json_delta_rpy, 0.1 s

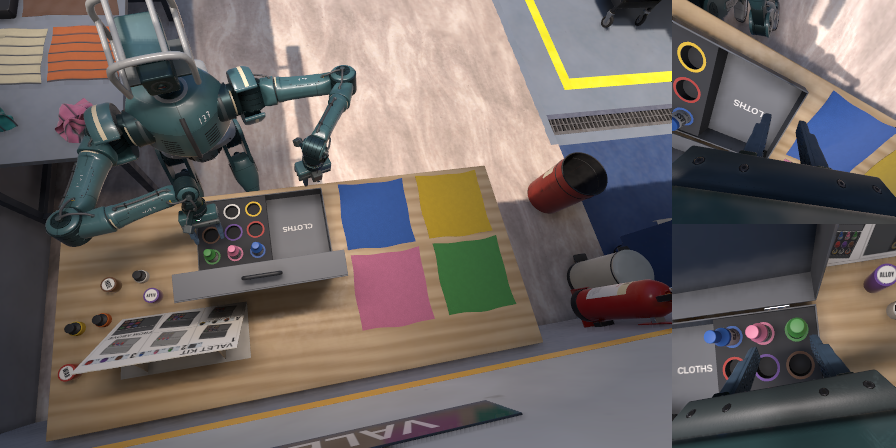R 419 -68 176, 43 -5 -90, -14 -99 -1, 70. L 365 319 206, 2 -1 -100, 1 100 -1, 36. Base. Camera 829 85 1287, -25 22 -94, 41 91 10

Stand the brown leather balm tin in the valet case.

{"right": {"position": {"x": -4.3, "y": -21.6, "z": -1.0}, "rotation": {"roll": 0.2, "pitch": 0.7, "yaw": -1.2}}}
